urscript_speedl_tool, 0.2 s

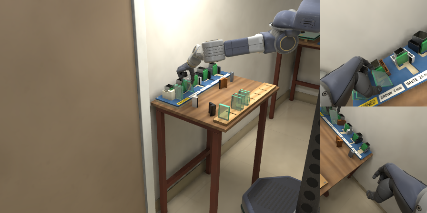R 629 701 2047, 0 100 -1, -90 0 44, 25, tips 15 19 124, 15 75 126, 7 43 74, -10 40 66, -21 39 59. L 124 782 1792, 8 99 11, 75 1 -66, 33, tips 15 -14 124, 15 -78 125, 6 -45 63, -10 -42 56, -22 -42 50. Base. Camera 880, -2 46 89, 100 3 0

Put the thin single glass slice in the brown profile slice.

speedl(in_tool([0.000, 0.000, 0.000, 0.00, 0.00, 0.00]), a=5) # right
rq_move(188) # right
set_thumb([0.000, 0.000, 0.000]) # right
set_index([0.000, 0.000, 0.000]) # right
set_middle([0.000, 0.000, 0.000]) # right
set_ring([0.000, 0.000, 0.000]) # right
set_little([0.000, 0.000, 0.000]) # right
speedl(in_tool([0.028, 0.001, -0.007, 0.00, -0.40, 0.00]), a=5) # left
rq_move(209) # left
set_thumb([0.000, 0.000, 0.000]) # left
set_index([0.000, 0.000, 0.000]) # left
set_middle([0.000, 0.000, 0.000]) # left
set_ring([0.000, 0.000, 0.000]) # left
set_little([0.000, 0.000, 0.000]) # left
set_base([0.000, 0.000, 0.00])
